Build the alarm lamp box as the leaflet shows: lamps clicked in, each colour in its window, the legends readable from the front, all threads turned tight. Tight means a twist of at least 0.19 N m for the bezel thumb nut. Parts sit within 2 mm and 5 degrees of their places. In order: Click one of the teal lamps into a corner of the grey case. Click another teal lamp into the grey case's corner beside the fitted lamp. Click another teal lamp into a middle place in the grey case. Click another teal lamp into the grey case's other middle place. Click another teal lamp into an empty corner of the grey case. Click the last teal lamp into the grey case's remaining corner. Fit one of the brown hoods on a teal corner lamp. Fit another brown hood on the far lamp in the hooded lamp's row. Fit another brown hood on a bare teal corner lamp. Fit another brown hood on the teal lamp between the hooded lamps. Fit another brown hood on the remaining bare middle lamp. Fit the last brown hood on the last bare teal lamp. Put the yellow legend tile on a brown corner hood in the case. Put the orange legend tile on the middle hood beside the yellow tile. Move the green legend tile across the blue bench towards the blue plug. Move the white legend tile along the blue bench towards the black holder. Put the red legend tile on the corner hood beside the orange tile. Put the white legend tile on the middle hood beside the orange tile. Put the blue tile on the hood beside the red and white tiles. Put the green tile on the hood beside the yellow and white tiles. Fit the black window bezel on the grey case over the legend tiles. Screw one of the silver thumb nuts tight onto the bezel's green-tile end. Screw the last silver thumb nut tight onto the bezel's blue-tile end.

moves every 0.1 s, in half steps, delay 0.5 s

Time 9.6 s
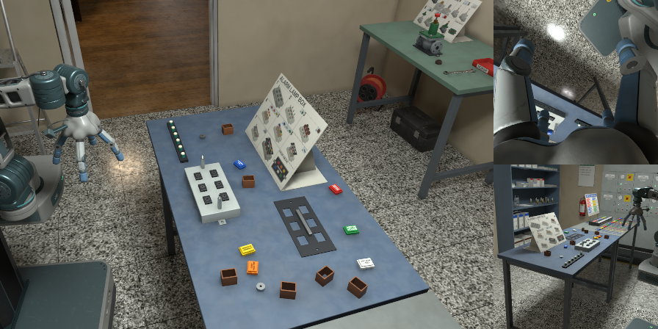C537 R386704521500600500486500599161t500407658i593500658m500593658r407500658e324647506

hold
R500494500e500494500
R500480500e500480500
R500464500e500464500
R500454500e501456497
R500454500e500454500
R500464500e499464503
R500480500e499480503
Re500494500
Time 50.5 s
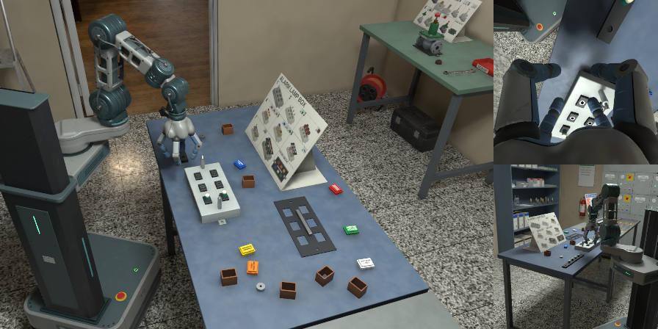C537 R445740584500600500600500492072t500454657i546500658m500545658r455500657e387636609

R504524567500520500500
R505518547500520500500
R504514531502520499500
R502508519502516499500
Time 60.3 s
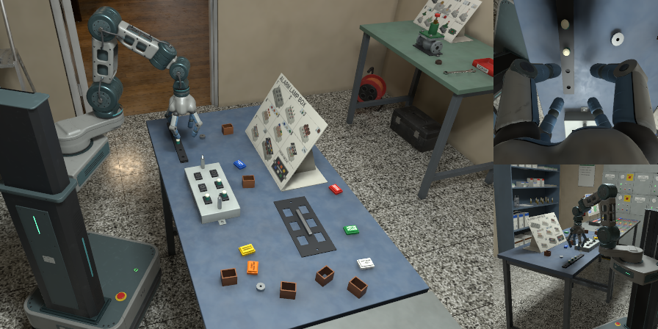C537 R442743625500600500590500456072t500455657i545500657m500545657r455500657e383637624

hold
R500500500
hold
hold
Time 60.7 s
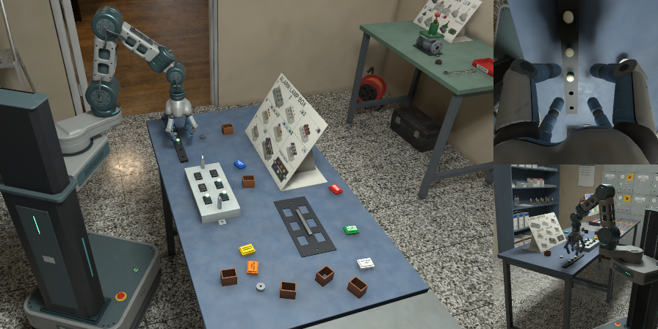C537 R438750632500600500590500456072t500455657i545500657m500545657r455500657e384637627

R493512495t500512500i488500500m500488500r511500500
R487524491
R488530493t500512500i488500500m500488500r511500500
R492530497501498502500t500512500i488500500m500488500r511500500
R497522499t500512500i488500500m500488500r511500500
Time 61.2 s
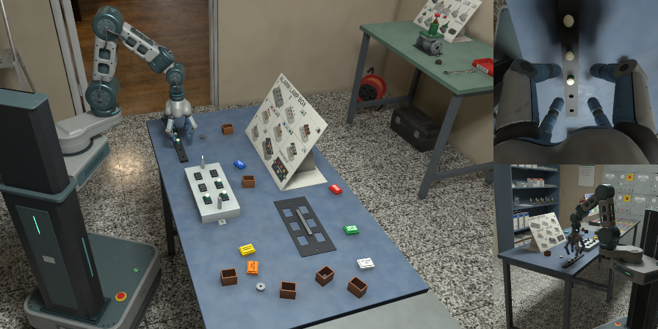C537 R438750632500600500590500456072t500455657i545500657m500545657r455500657e384637627

R500510500t500512500i488500500m500488500r511500500
R500502500t500512500i487500500m500488500r511500500
Rt500510500i488500500m500488500r511500500
Rt500505500i494500500m500495500r511500500
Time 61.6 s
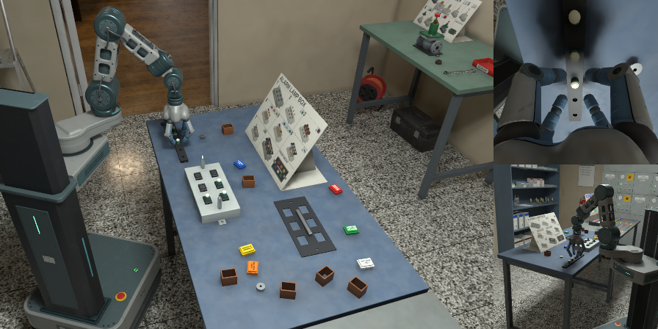C537 R436756631500600500590500456044t500469657i532500658m500532657r467500657e387638626

R500500500t500503500i495500500m500495500r505500500
Rt500502499i497500499m500498499
R500498500t500507497i489500495m500490495r506500496
R500490500t500512494i482500490m500482491r514500492
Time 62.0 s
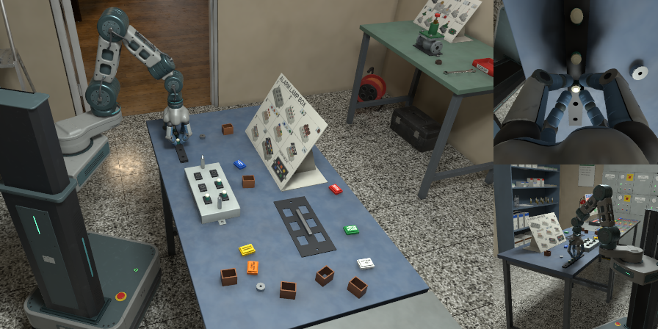C537 R436758631499600500590501457015t500484658i517500658m500518658r480500657e389639626

R500478496500502500500t500514492i479500487m500479488r518500489
R509460478500508500500
R518444455500516500500i479500488m500479488
R527436436500520500500i479500487m500478487r518500489
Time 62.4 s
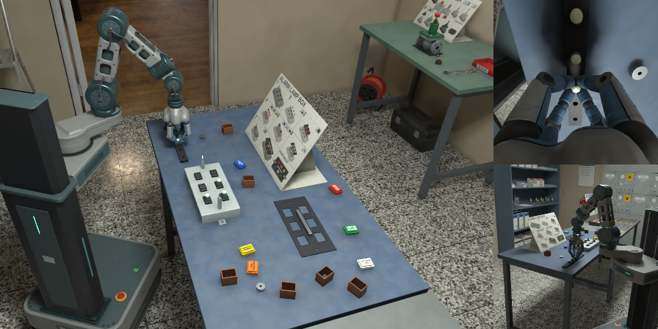C537 R436757631499600500590501457012t500485658i515500659m500516658r484500658e388638626

R529436426500522500500t500514492i478500487
R532440420500522500500
R536448414498522501500
R538456408499522503500
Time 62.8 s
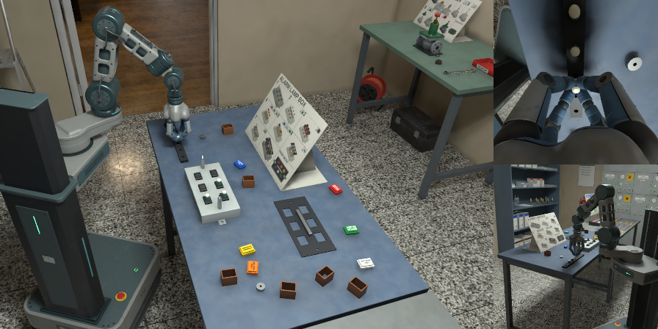C537 R438749626500600500587500451010t500486657i514500658m500515658r485500657e383637624

R539466406501522502500
R539476401500522500500
R539486401500522500500
R539498401500522500500
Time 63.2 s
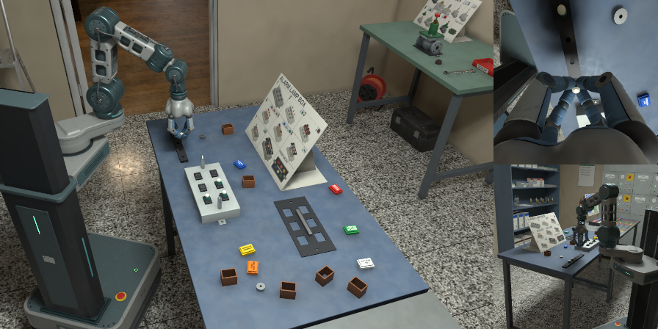C537 R445737610500600500579500438010t500487657i514500658m500515658r485500656e382636619

R539508401497520499500
R540518403497520499500
R539526406499522498500
R537538407500522500500
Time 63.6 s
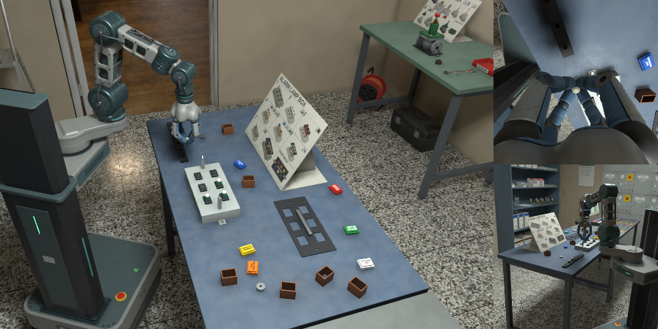C537 R453731589499600501568501426010t500487657i514500658m500515658r485500656e391637610

R535544412499522498500
R529540431499522498500
R520534450499522498500
R513524467499520498500
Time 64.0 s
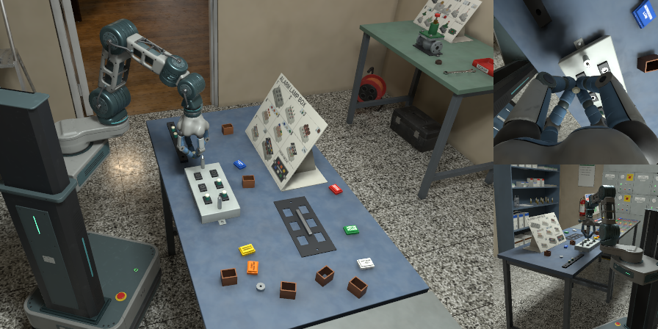C537 R462734569499600501555501417010t500487657i514500658m500515658r485500656e403641598

R508516480499520498500
R503508492
R501502497
hold
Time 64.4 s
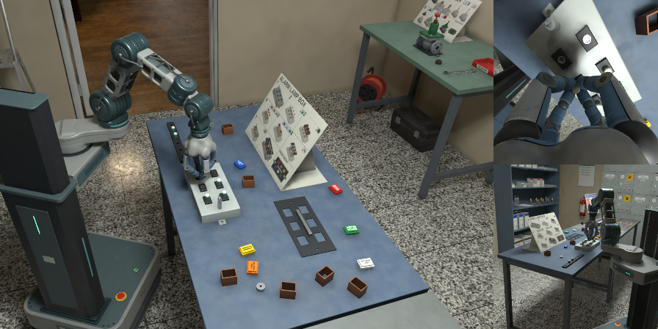C537 R468743554499600501541501409010t500487657i514500658m500515658r485500656e413646587

hold
R498504501498500501500
R497508504
R497508504
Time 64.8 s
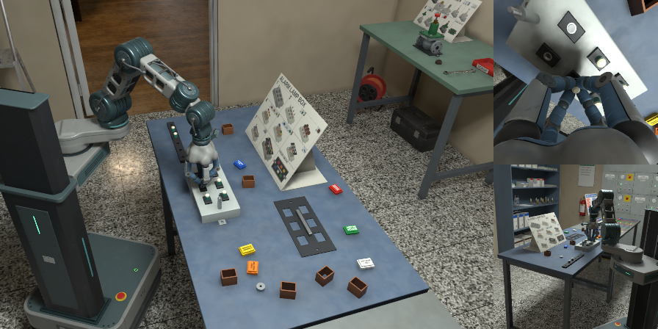C537 R469745551500600501533501406010t500487657i514500658m500515658r485500656e414648585

R498508501t500513493m501478487r518500490
R499508498
R500508500
R500508500
R498508501
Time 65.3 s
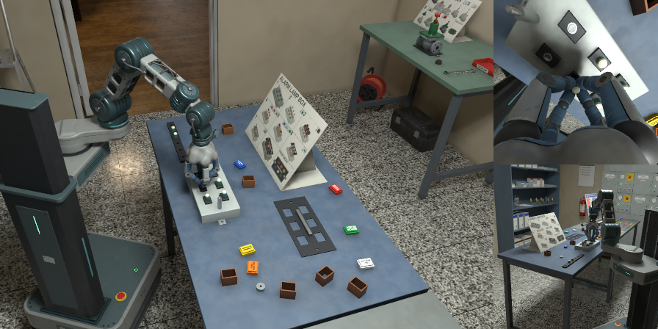C537 R469746551500600500533500406010t500487657i514500658m500515658r485500656e414648585

R500506500
hold
hold
R500508500
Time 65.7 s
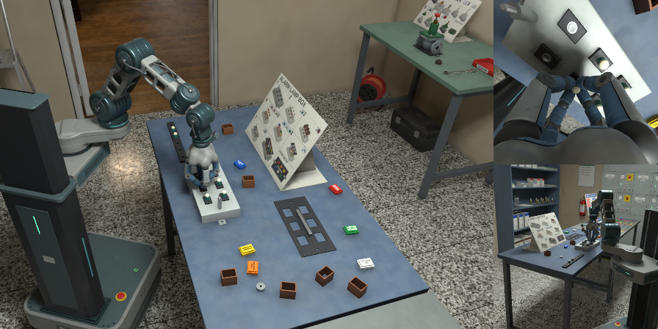C537 R469748551500600500533500406010t500486657i514500658m500515658r485500656e415648585

R500512500
R500516500
R500520500
R500520500
R500518500
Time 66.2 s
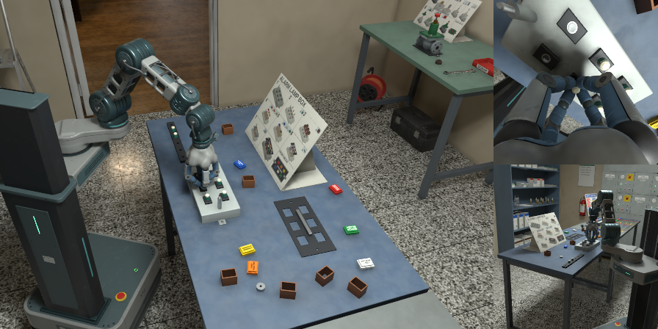C537 R469749551500600500533500406010t500486657i514500658m500515658r485500656e415649584

R500510500
R500502500
R500496500
R500492500
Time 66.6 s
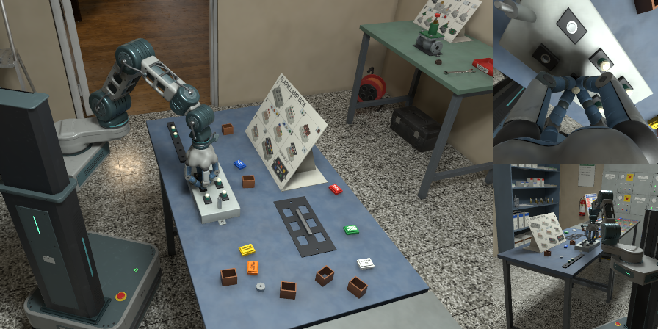C537 R469749551500600500533500406010t500486657i514500657m500515657r485500656e415649584

R500492500t500514492r519500489
hold
hold
R500490500t500507496i489500494m500489494r510500495
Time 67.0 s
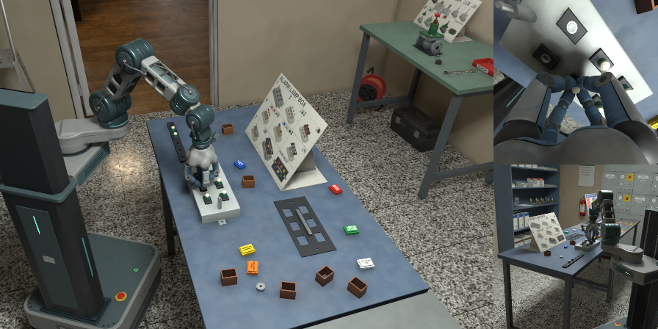C537 R469749551500600500533500406010t500486657i514500657m500515657r485500656e415649584

Rt500500501i500500499m500500499r500500501
Rt500498500i502500500m500502500r498500500
R500488500t500496500i504500500m500504500r496500500
R497476504t500490499i511500500m500510500r490500499
R494462512t500478500i522500500m500521500r478500500
R483450544500498500500t500475500i527500500m500526500r474500500
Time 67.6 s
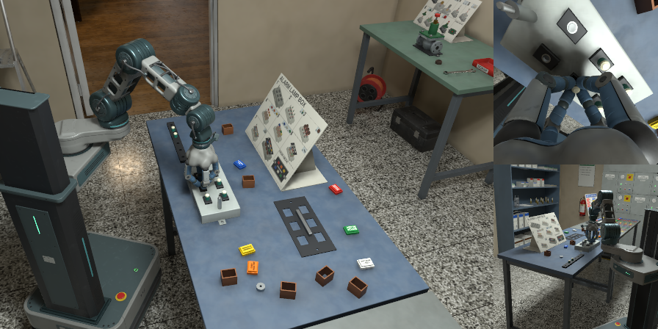C537 R469748551499600500533500406012t500485657i515500658m500516658r484500657e415648585

R472446576500492500500t500480500
R467450596500482500500r489500500
R464458600501476502500
R463466602501472502500
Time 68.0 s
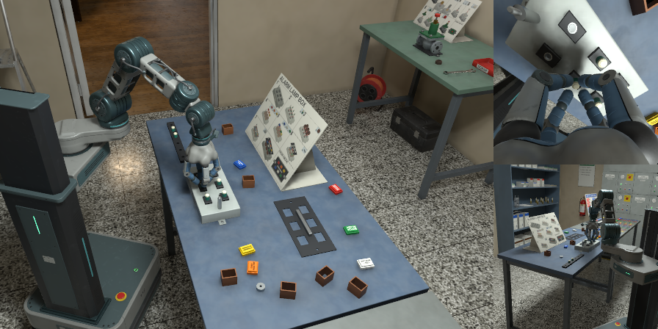C537 R468743552500600500533500406032t500474657i525500658m500525658r475500657e413647586

R462474605501470502500
R461484608501472502500
R463492607501472502500
R463500607501472502500
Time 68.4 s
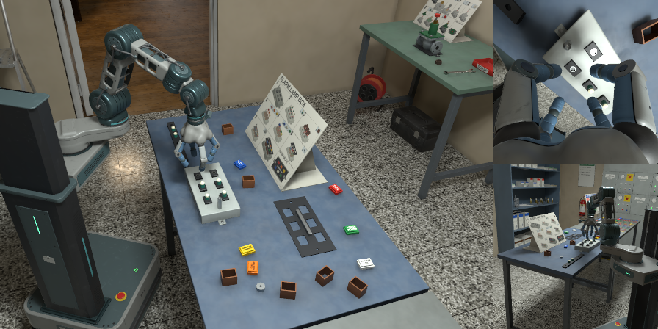C537 R462733570501600500543500410071t500455657i545500658m500545658r455500657e401640600

R460508606501472502500
R462518605500470500500
R464526604500470500500
R463536602501472502500
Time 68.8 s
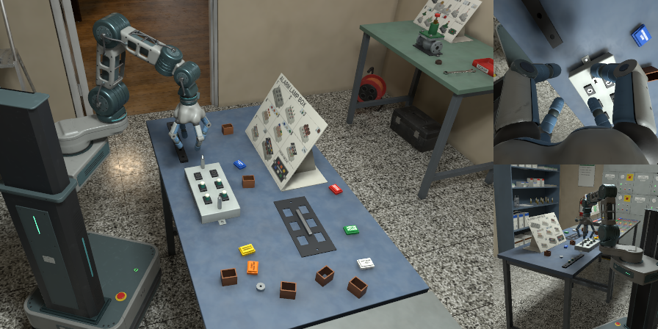C537 R454729592500600500561500421072t500455657i546500658m500546658r455500657e389637612

R464544600501472502500
R466552594500472500500
R469556588502472499500
R473554573502482499500
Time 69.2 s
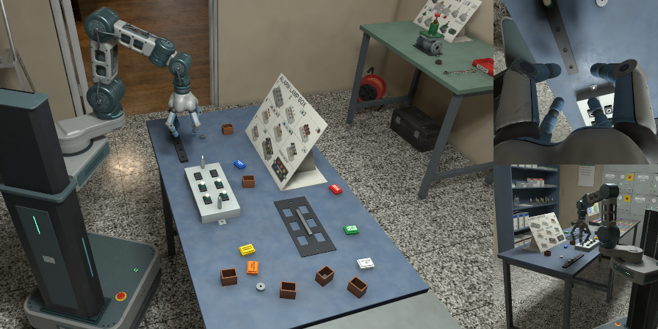C537 R445732614500600499577499436072t500455657i546500658m500546658r455500657e380636621

R479546557503490501500
R485532538
R491520522
R495510509
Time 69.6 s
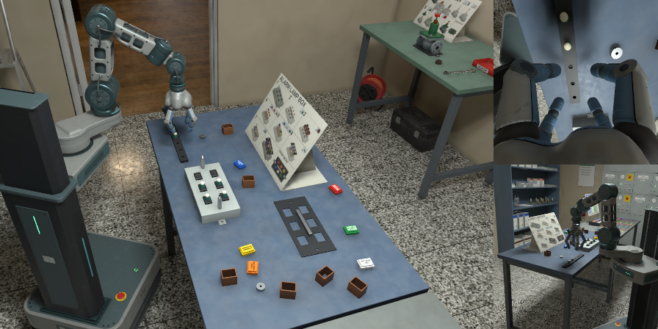C537 R438743634500600499588500453072t500455657i546500658m500546658r455500657e379637628

hold
R502500499
hold
hold
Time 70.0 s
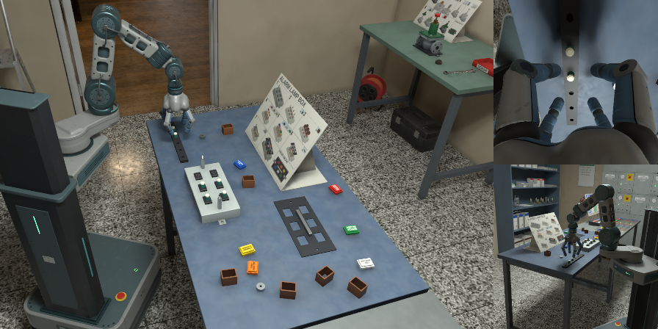C537 R434750643499600500590500457072t500455657i546500658m500546658r455500657e382638631

R494510496t500512500i487500500m500488500r511500500
R488522493499500498500r512500500
R487528495t500512500i487500500m500487500r512500500
R492526497t500512500i487500500m500487500r512500500
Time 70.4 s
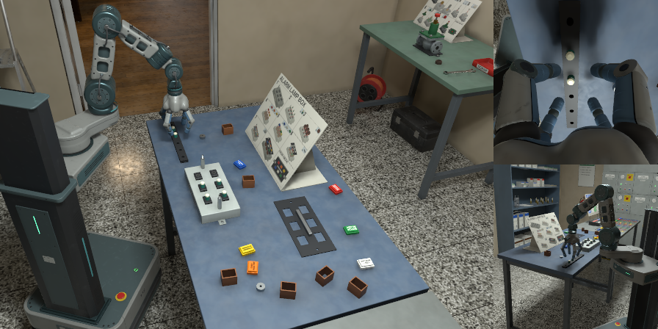C537 R434751644500600500590500456072t500455657i546500658m500546658r455500657e382638631

R496520497t500512500i487500500m500487500r512500500
R499512498t500512500i487500500m500487500r512500500
Rt500512500i487500500m500487500r512500500
Rt500510500i494500500m500489500r512500500
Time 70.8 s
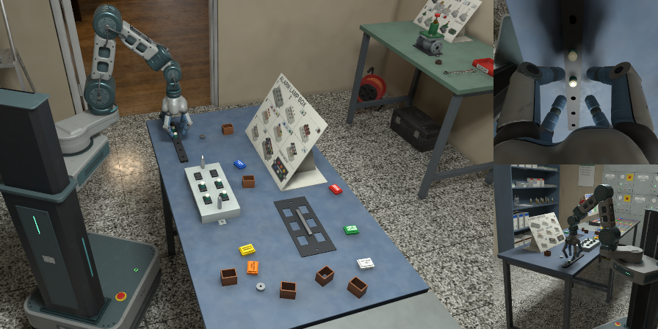C537 R433755643500600500590500456050t500466657i534500658m500535658r465500657e383638632

Rt500506500i493500500m500494500r505500500
Rt500501499i495500499m500499499r505500499
Rt500506497i491500496m500491495r507500496
R500498500t500511494i485500491m500483491r514500492
